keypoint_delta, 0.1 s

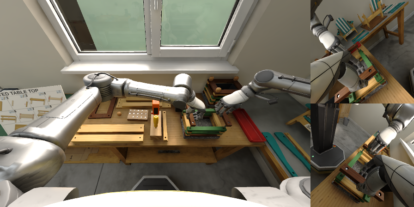R 398 493 353, 6 100 0, -99 6 -8, 19, tips 16 33 134, 25 68 135, 6 67 135, -11 66 131. L 205 492 324, -8 100 0, -99 -8 8, 18, tips 16 -34 134, 24 -69 135, 6 -68 135, -11 -67 131. Base. Head 0 49. Camera 675, 0 75 66, 100 0 0

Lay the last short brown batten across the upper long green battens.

R499510503485501498515499501t497528489i498486495m499494497r500497499 L498509504519501499490498501t498473490i499514495m501507497r500504499 B500500500 E499500
